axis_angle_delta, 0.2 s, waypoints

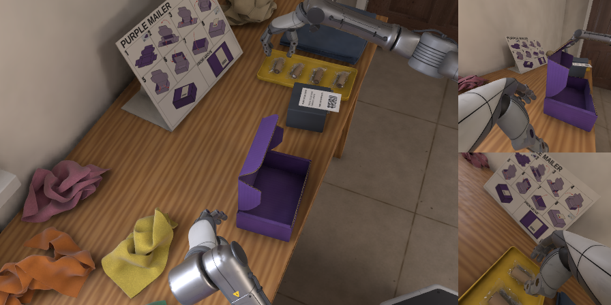R 836 -475 850, 0 0 -100, 98 20 0, 48, tips 13 20 134, 25 83 136, 6 84 135, -11 83 131. L 677 205 862, -29 -51 -81, -78 62 -11, 89, tips 10 2 134, 25 -103 135, 6 -104 135, -12 -104 131. Base. Camera 427 696 1832, 29 -57 -77, -90 -44 -1

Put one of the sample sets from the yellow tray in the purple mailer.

right position: 0.0 0.0 -2.8; rotation: -0.39 -0.79 0.48 0.2; gripper: 4.1; thumb: 0.0 0.3 0.0; index: 0.0 -0.3 0.0; middle: 0.0 -0.2 0.0; ring: 0.0 -0.1 0.0
left position: -0.1 0.0 0.0; gripper: 8.9; thumb: 0.0 -0.1 0.0; index: 0.0 0.0 0.0; middle: 0.0 0.0 0.0; ring: 0.0 0.0 0.0
base: 0.1 0.0 0.0
